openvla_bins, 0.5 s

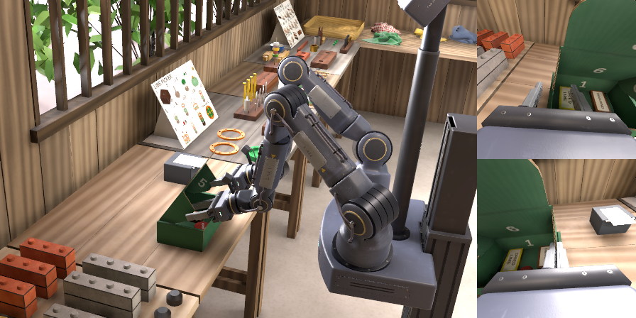R -79 79 1960, -90 20 39, 30 -38 88, 2. L -134 158 1780, -91 21 35, 24 -41 88, 56. Base. Camera 1030, 6 -90 -42

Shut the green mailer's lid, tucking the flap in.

128 128 128 128 128 128 1 163 106 113 106 147 130 129 128 128 128
